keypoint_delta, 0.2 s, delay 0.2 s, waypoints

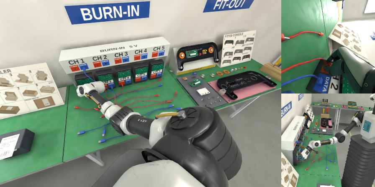R -401 640 554, -27 68 68, -93 -1 -37, 0, tips 19 37 124, 17 57 126, 6 45 63, -10 43 56, -22 42 51. Base. Head -49 49. Camera 689, 1 76 65, 100 -2 0

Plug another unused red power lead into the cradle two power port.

R504497499507496507494496502t500494500i500505499m500500500r500500501l501499500 B500500500
